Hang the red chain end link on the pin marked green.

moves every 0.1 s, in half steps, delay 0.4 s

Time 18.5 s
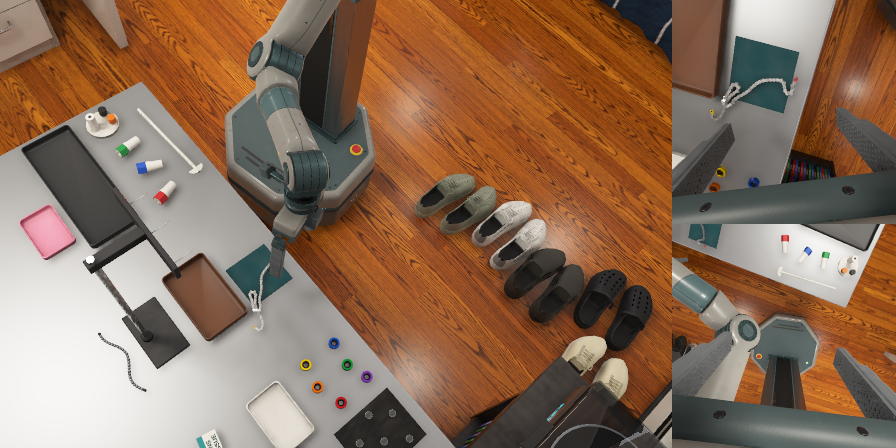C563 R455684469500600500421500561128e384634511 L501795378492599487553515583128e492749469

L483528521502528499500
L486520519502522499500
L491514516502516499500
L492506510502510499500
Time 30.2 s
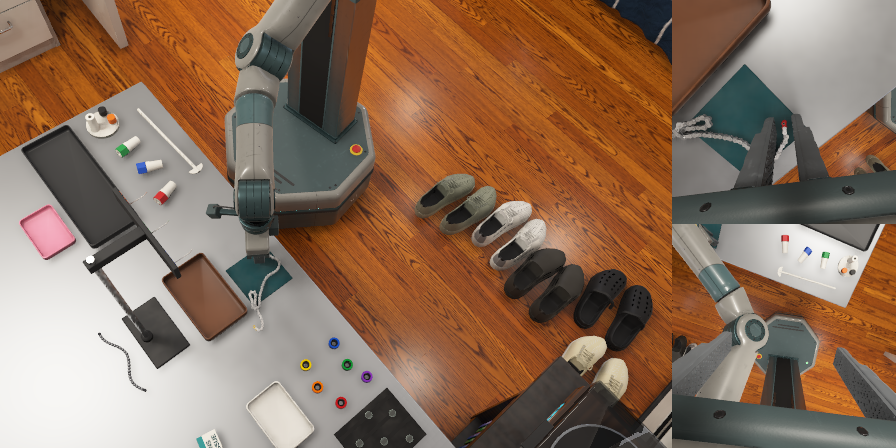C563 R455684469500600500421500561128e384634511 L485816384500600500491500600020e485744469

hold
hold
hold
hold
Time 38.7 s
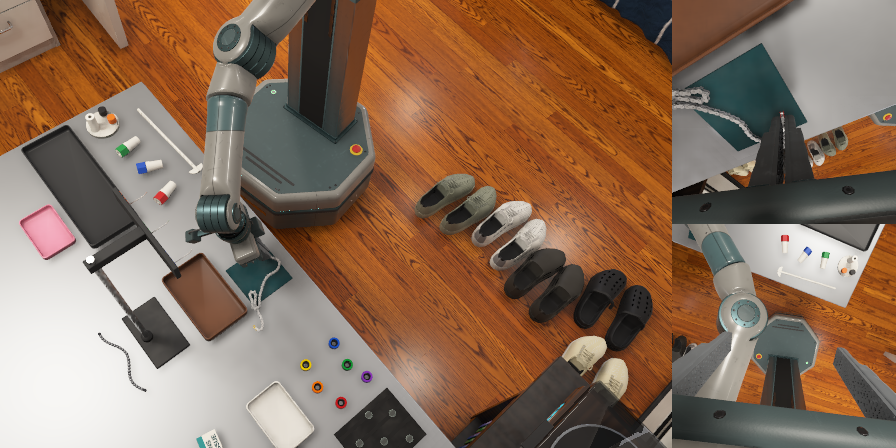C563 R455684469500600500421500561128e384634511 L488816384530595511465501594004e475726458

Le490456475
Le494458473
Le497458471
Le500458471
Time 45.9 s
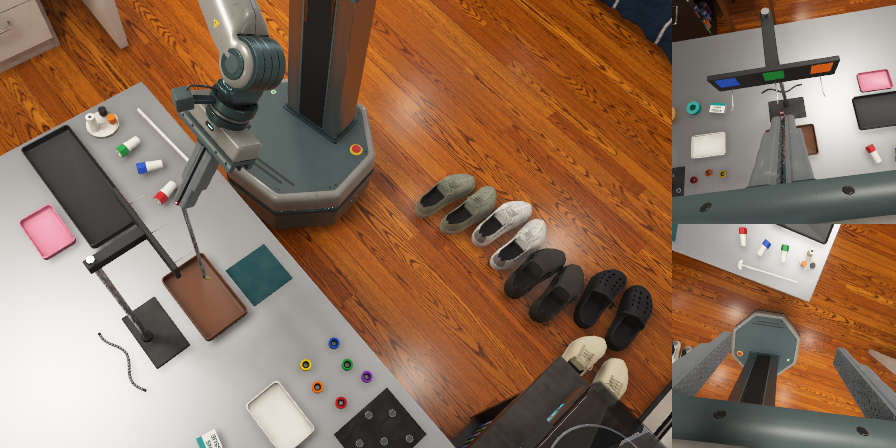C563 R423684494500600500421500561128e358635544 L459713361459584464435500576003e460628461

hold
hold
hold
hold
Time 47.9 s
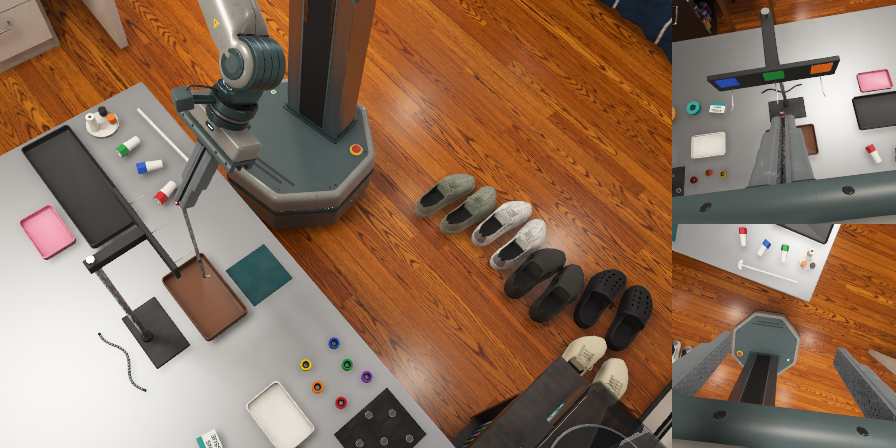C563 R423684494500600500421500561128e358635544 L459713361459584464435500576003e460628461

L501502497499500503500
L497508492496500505500
L494514487492500510500
L492518484490500514500
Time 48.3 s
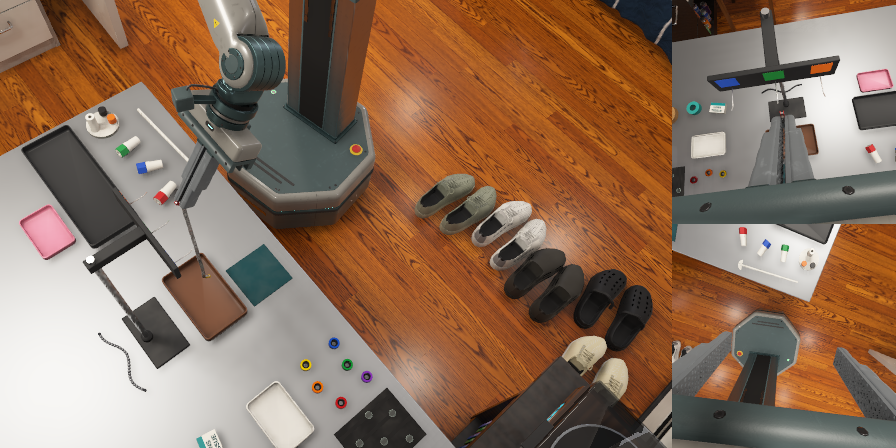C563 R423684494500600500421500561128e358635544 L459713361459584464435500576003e460628461

L492516484488498515500
L494514487489498512500
L494510492
L497506495496500505500
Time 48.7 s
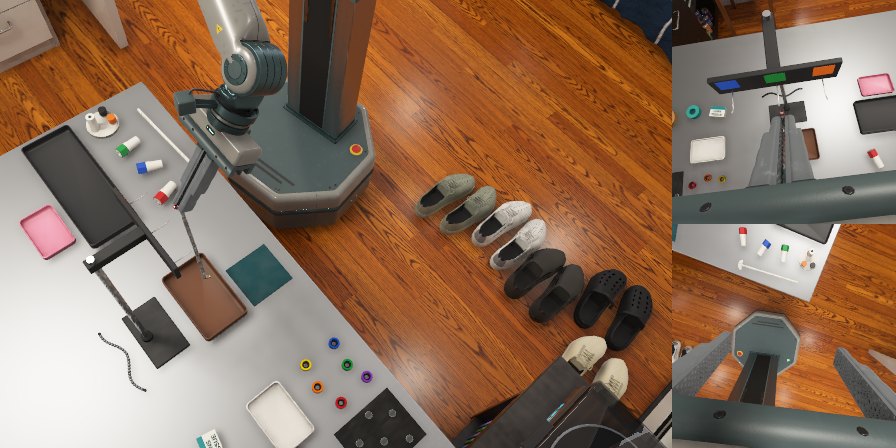C563 R423684494500600500421500561128e358635544 L458715359455581462435500576003e460630460

hold
hold
hold
hold
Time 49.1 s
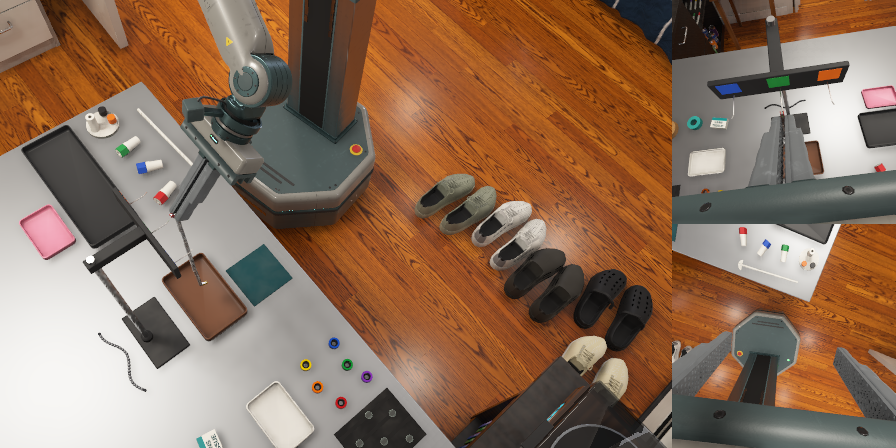C563 R423684494500600500421500561128e358635544 L456718357451576458435500576003e460632458

hold
hold
hold
hold
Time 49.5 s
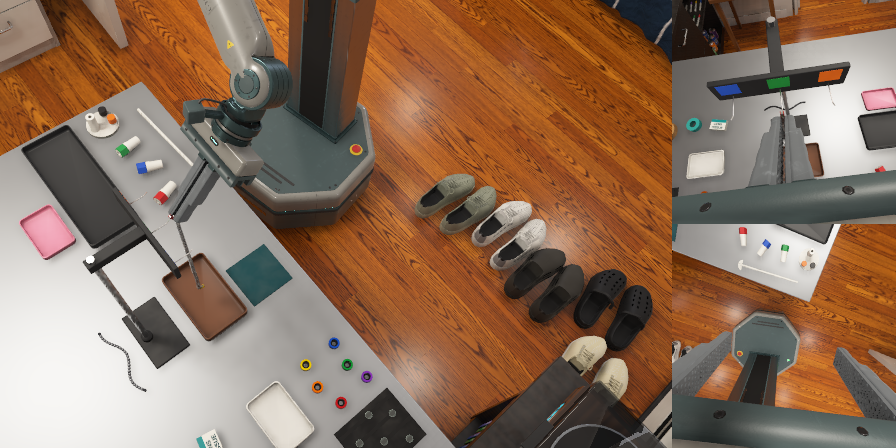C563 R423684494500600500421500561128e358635544 L456718357450576458435499576003e461632458

hold
hold
hold
hold
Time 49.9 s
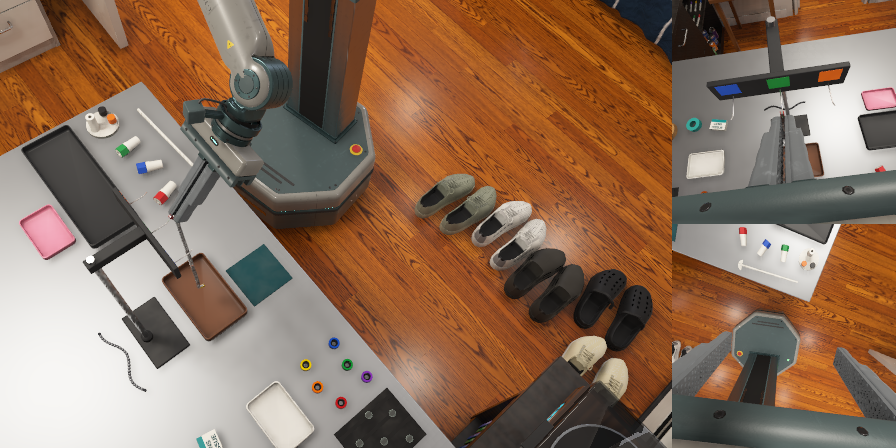C563 R423684494500600500421500561128e358635544 L456718357450576458435499576003e461632458

L500498500
L499500498497500499500
L496502498
L496504498
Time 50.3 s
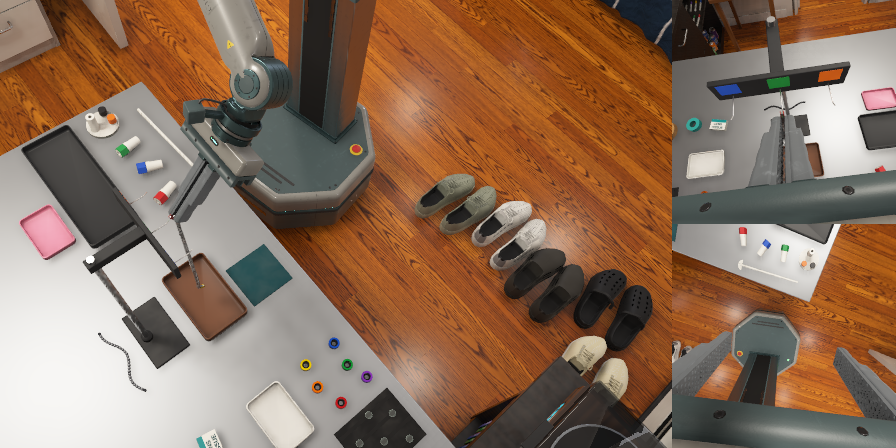C563 R423684494500600500421500561128e358635544 L456718357450576458435499576003e461632458

L496504498498500501500
L496504498498500504500
L496504498496500505500
L498504497496500505500e505506489
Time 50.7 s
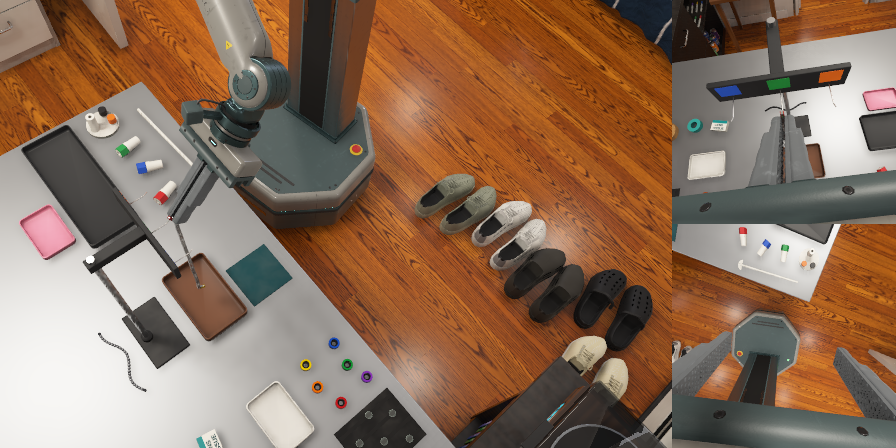C563 R423684494500600500421500561128e358635544 L455718356451576457435501576003e460633458

L498504497496500505500
L497502495496500505500
L496502498496500505500
L496500498496500505500
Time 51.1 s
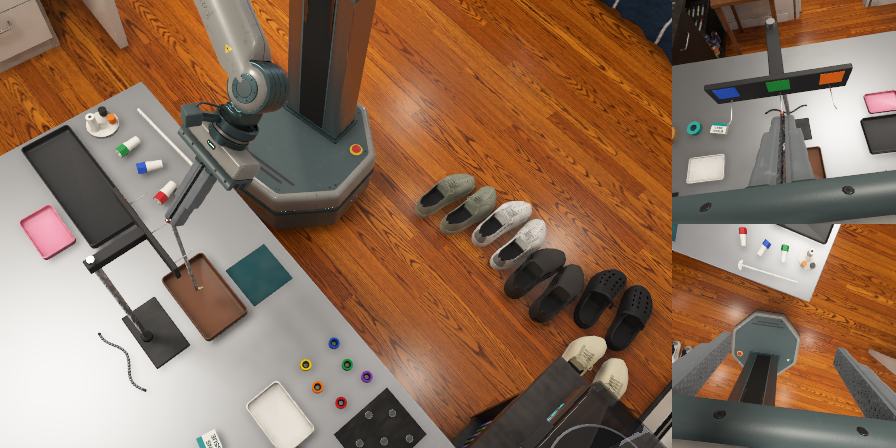C563 R423684494500600500421500561128e358635544 L454719356449574456435500576003e460634458

L496500498496500505500
L496498498496500505500
hold
L500498500
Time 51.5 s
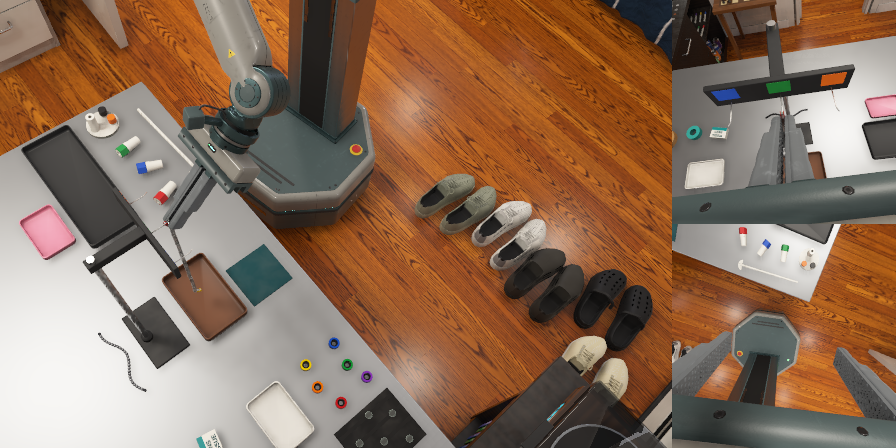C563 R423684494500600500421500561128e358635544 L453720355447572455435500576003e460634457

hold
hold
hold
hold
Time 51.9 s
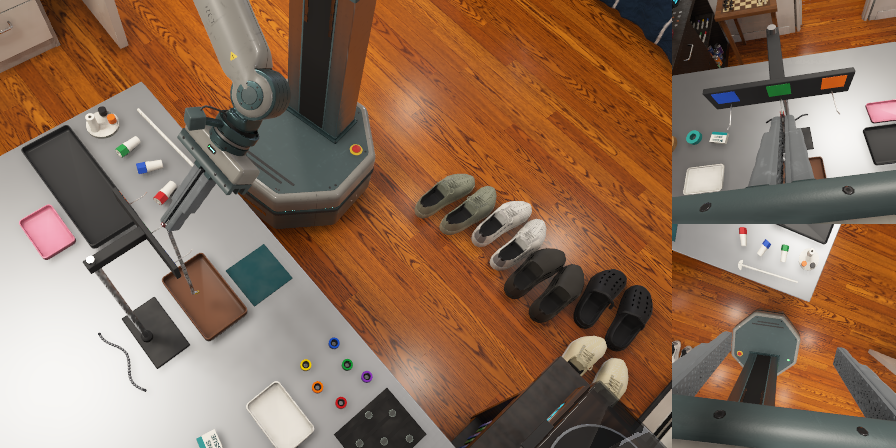C563 R423684494500600500421500561128e358635544 L453720354446570454435500576003e460635456

hold
hold
hold
hold
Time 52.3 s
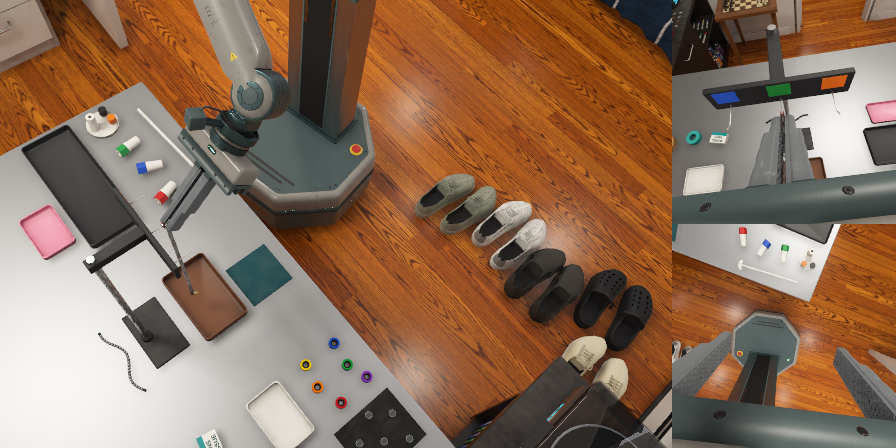C563 R423684494500600500421500561128e358635544 L453720354446570453435500576003e460635456

hold
hold
hold
L501500502500502500516
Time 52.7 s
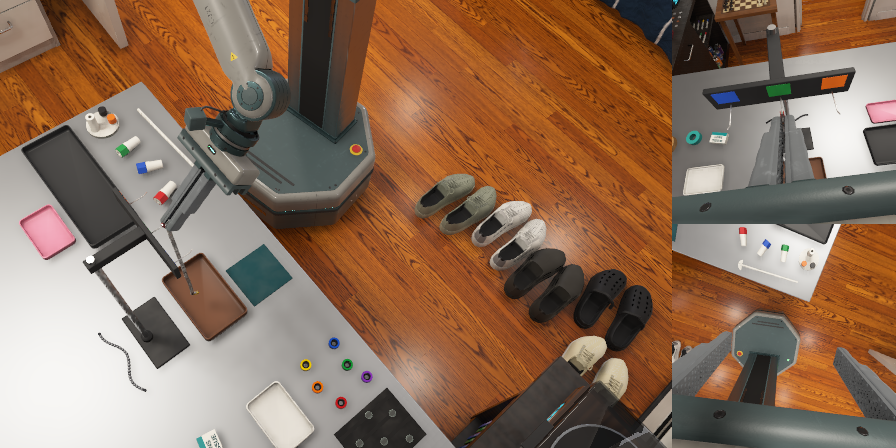C563 R423684494500600500421500561128e358635544 L453720354446570454435500576003e460635456

hold
hold
hold
hold
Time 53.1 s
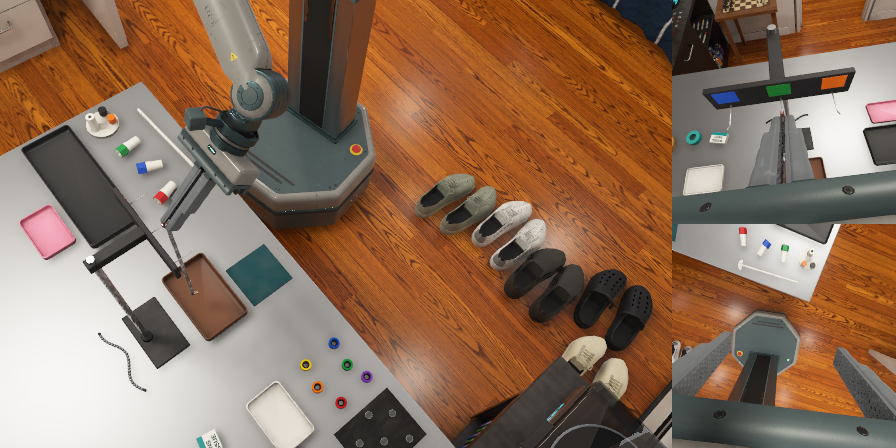C563 R423684494500600500421500561128e358635544 L453720354446570454435500576015e460635456

hold
L504496502
L509494506
L516490513
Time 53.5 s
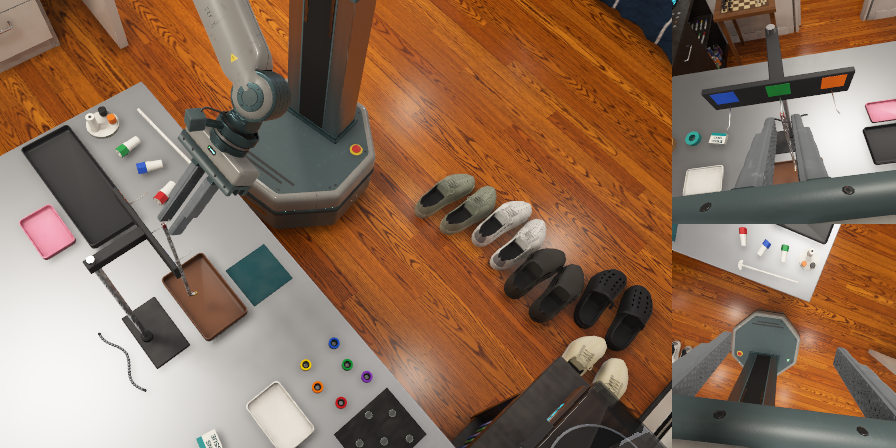C563 R423684494500600500421500561128e358635544 L453721354445570454436500577019e461635456

L526484521
L535476530
L546466539e503472512
L553458546e506462515
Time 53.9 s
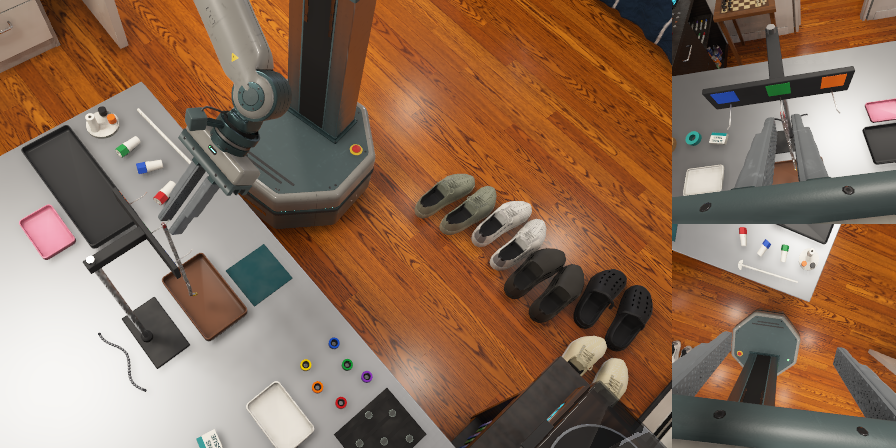C563 R423684494500600500421500561128e358635544 L453720355445570454436500577019e461635456

L556454547e508458516
L554452544500500500500e508460516
L541460535e508470512
L530472526
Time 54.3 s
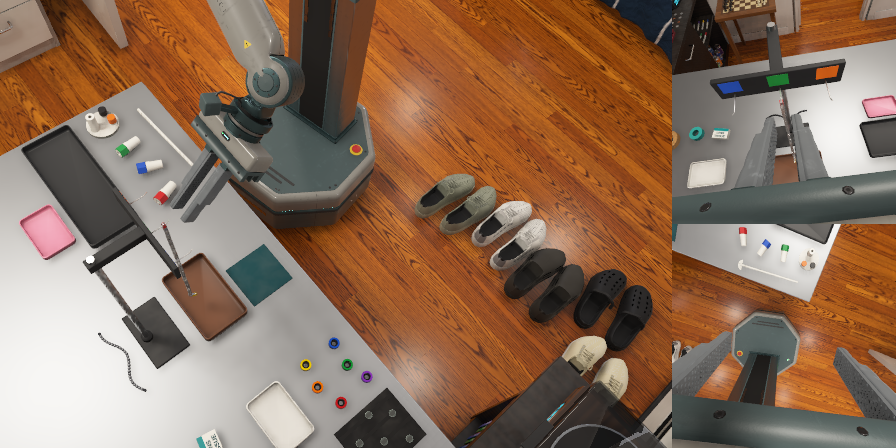C563 R423684494500600500421500561128e358635544 L460716360445570454436500576019e461630459

L517484515
hold
L504496502
hold
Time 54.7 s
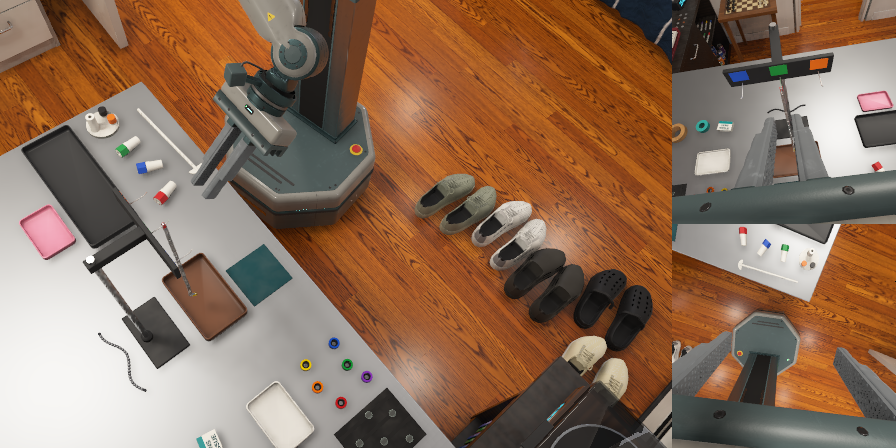C563 R423684494500600500421500561128e358635544 L467709366445570453435500576019e462624462

hold
hold
hold
hold
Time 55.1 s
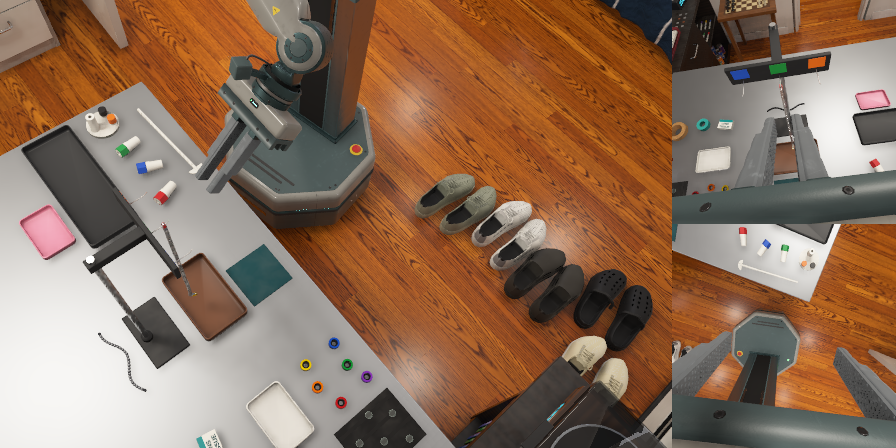C563 R423684494500600500421500561128e358635544 L468708367445570454436500576019e462623462

hold
hold
hold
hold
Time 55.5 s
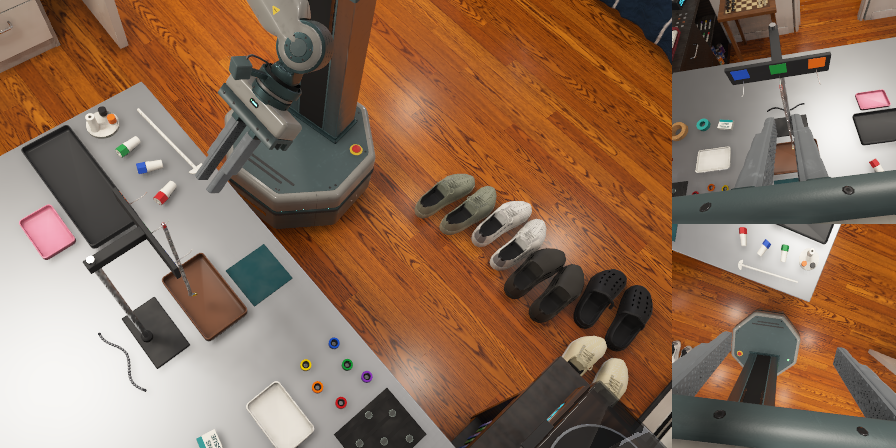C563 R423684494500600500421500561128e358635544 L468708367445570454436500576019e462623462

hold
hold
hold
hold
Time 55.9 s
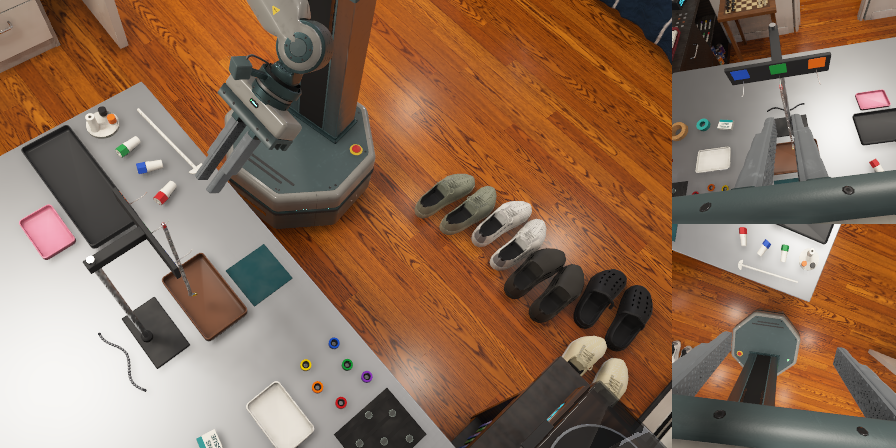C563 R423684494500600500421500561128e358635544 L468708367445570454436500576019e462623462

done
